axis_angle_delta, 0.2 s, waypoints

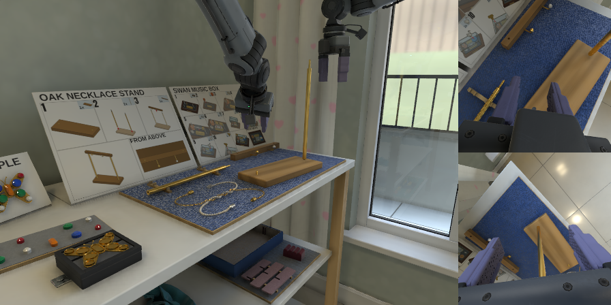R 129 -232 1095, -2 -2 -100, -87 49 1, 94. L 224 29 964, 40 -55 -73, -88 -46 -14, 42. Base. Camera -369 732 1108, 69 -69 -24, -71 -71 0

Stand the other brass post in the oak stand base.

right position: 1.2 0.1 -0.1; rotation: 0.14 -0.14 0.98 7.6
left position: 2.0 3.3 -1.5; rotation: 0.75 0.43 -0.50 9.0
base: 0.0 0.0 0.0
